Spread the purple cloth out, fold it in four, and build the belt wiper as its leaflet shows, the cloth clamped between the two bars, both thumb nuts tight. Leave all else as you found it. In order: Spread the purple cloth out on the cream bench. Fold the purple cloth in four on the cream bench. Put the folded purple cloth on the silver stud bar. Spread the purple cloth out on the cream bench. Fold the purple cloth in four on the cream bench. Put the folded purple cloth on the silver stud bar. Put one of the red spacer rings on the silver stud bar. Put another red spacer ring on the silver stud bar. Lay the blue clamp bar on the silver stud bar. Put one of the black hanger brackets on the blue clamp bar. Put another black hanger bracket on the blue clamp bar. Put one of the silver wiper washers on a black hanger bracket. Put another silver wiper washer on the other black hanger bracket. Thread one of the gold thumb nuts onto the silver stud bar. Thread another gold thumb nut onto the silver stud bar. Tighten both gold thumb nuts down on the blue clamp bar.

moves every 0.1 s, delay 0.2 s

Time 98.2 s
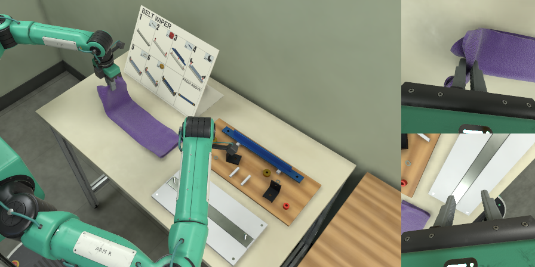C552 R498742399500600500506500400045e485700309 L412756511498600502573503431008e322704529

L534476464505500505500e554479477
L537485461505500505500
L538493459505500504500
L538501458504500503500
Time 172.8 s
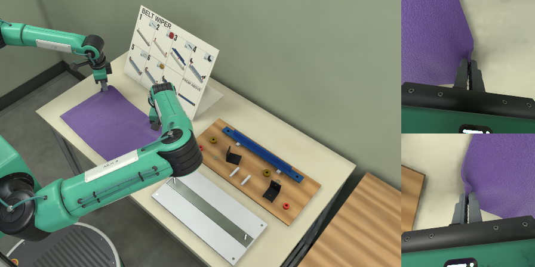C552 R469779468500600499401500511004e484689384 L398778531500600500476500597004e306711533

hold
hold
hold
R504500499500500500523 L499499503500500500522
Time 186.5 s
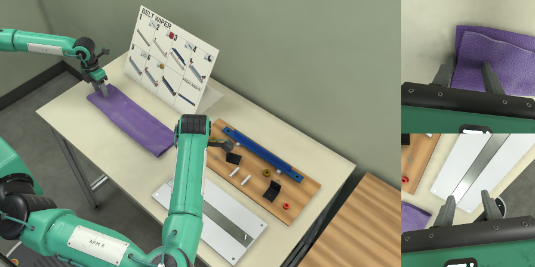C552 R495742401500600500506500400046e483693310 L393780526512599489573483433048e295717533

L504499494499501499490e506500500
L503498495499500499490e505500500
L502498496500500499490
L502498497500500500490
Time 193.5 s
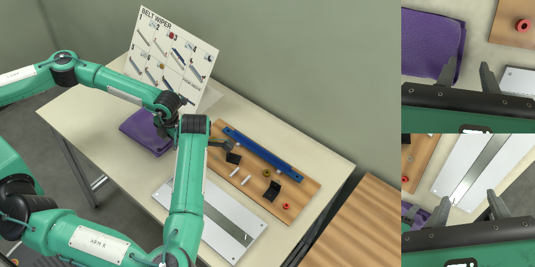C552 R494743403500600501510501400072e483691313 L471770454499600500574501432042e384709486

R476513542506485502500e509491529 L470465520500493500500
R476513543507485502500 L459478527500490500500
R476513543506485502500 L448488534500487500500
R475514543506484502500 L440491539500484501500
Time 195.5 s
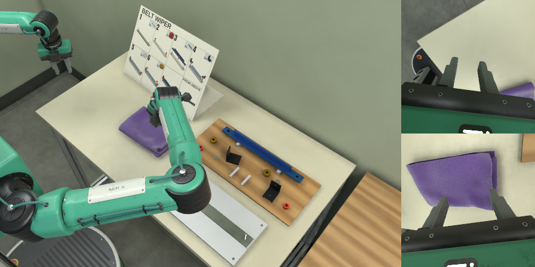C552 R461763462478595521570530435072e490694361 L362743521501600500597499523036e270699528

L499500499
hold
hold
hold
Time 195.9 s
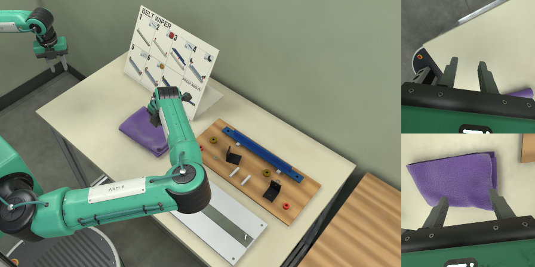C552 R461763462478595521570530435072e490694361 L360743522500600500597500523036e269699528

L500499498
L501499498
hold
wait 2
R501510497499499500506
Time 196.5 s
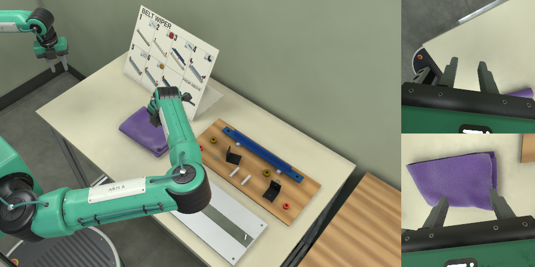C552 R461763462478595521570530435072e490694361 L361743522500600500597500523036e269699528

R503520494499498499500
R504526494499498499500e501508502
R503523495499499499500
R501520497
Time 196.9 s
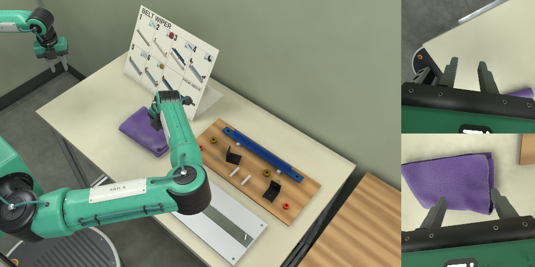C552 R462770461479596519571528436078e491696362 L361743522500600500597500523036e269699528

R500518498
R500517499
R500515499
R499509499
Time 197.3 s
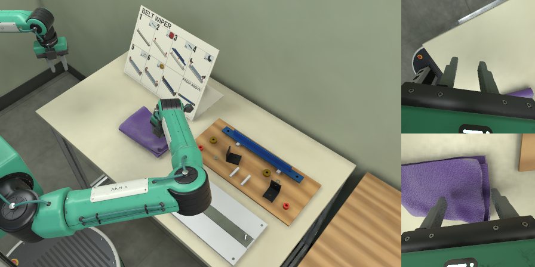C552 R463778460479596518572528436078e491700363 L361743522500600500597500523036e269699528

hold
hold
hold
R499505499499499500500
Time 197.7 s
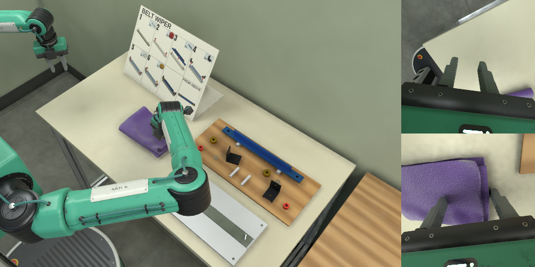C552 R463779460480596518572526436078e491700363 L361743522500600500597500523036e269699528

R499505499499499499488
R498505501501500500500
R496504503503500503490
R493502505503500504490
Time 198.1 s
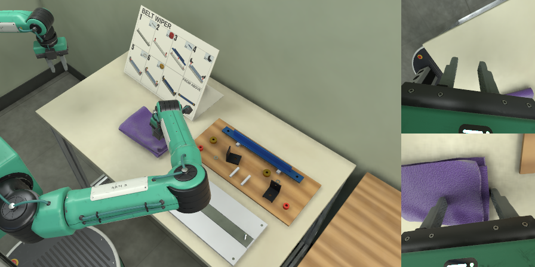C552 R463780460482597516573524436067e491700365 L361743522500600500597500523036e269699528

R492502506502500503490
R492500506502500501490 L499500500
R492500506502500501490
R492499505501499501490
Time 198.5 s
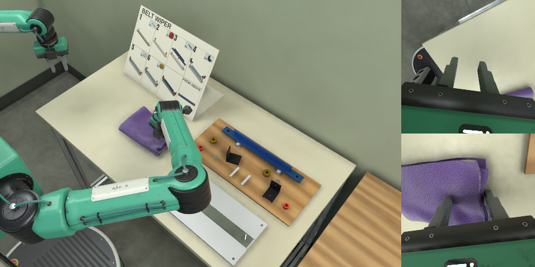C552 R461780461480596518572527436051e491701366 L361743521500600500597500523036e269699528

R494497504501499501490
R495497503501500500490
R495498503501500500490
R496498502500500500490
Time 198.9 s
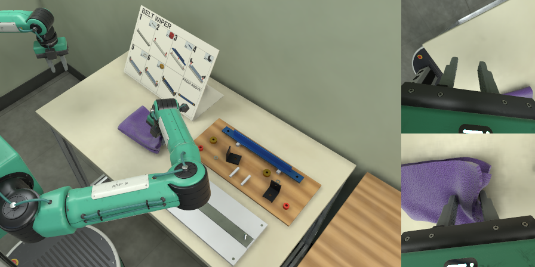C552 R459779464479596518572528437032e490701367 L361743522500600500597500523036e269699528

R497498501500500500490
R499499500500500500490
R499499500500500500490
R500500499500500500492
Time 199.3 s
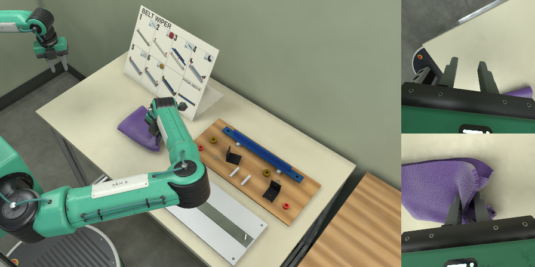C552 R457779465479596518572528437016e490701368 L361743522500600500597500523036e269699528

R500499499500500500493
R500500499500500500493
R499499499500500500493
R499500499500500500493
hold
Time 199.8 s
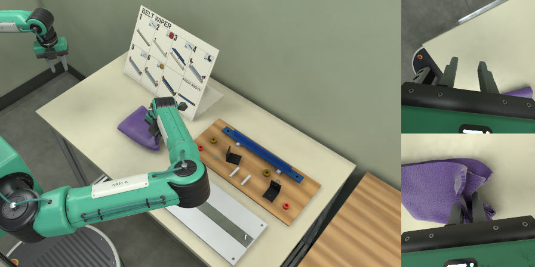C552 R458779465479596518572528436013e490701369 L361743522500600500597500523036e269699528

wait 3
R498489501499500499500e498491506
R496478503498500498500
R493466505497500496500
R492460506496500495500
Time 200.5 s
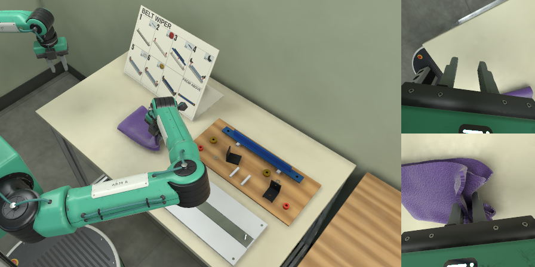C552 R457775465480597517572526436013e490697370 L361743522500600500597500523036e269699528

R492456506496500495500
R492457506496500496500e491474515
R494464505497500496500
R495473503497500497500
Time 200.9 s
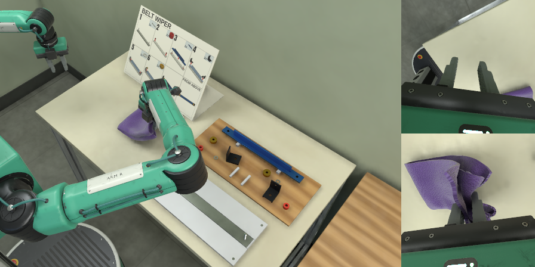C552 R454760468486598512574519435013e487687375 L361743522500600500597500523036e269699528

R497485501
hold
hold
hold
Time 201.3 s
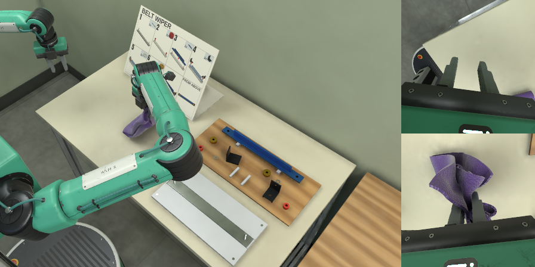C552 R452751469489599509574514434013e485683377 L361743522500600500597500523036e269699528

hold
hold
R500499499
hold
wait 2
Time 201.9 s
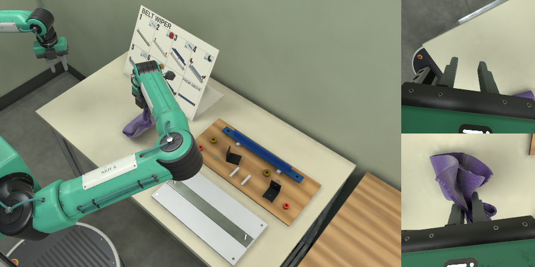C552 R452751469489599509574514434013e485683377 L361743522500600500597500523036e269699528

R495491503499500499500
R491483507498500498500
R485474511498500497500
R480470513498500497500
R474468512498500497500e483478525
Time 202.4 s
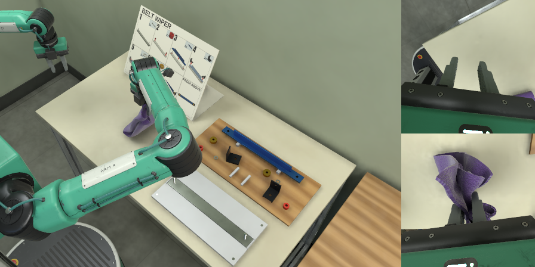C552 R450747471491599507574512434013e482679381 L361743522500600500597500523036e269699528

R470471509497500497500
R466475504
R463480501499500498500
R461482498499500499500
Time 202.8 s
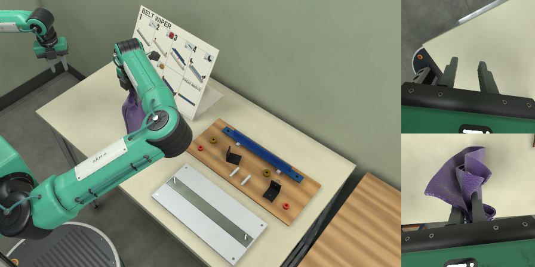C552 R439735476495600504575506434013e476671390 L361743522500600500597500523036e269699528

R460483497499500499500
R460482497499500499500e482484516
R460483497e480483517
R460482498499499499500
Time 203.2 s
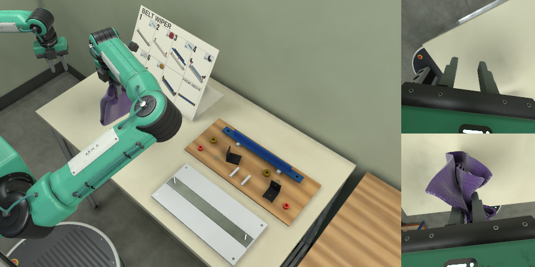C552 R421727476498600502575503434013e469664396 L361744522500600500597500523036e269699528

R461483498499499499500
R461483497499500499500
R463484497499500499500
R469486497499500499500
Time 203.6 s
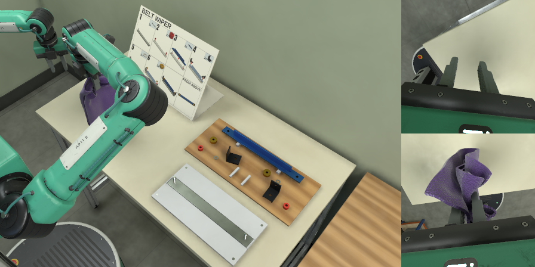C552 R406721475499600501575501434012e460657402 L361743522500600500597500523036e269699528

R477490498
R488494498e491495505
R496497498
hold
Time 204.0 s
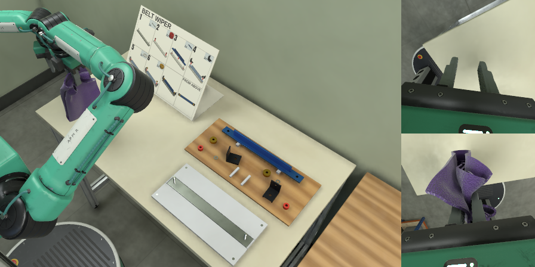C552 R394716475500600500575500434012e454654406 L361744522500600500597500523036e269699528

hold
hold
hold
hold
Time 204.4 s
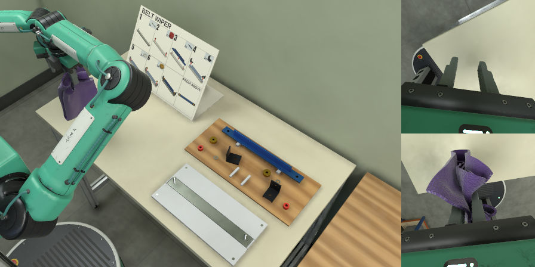C552 R394715475500600500575500434012e454653405 L361743522500600500597500523036e269699528

R501499498
hold
hold
hold
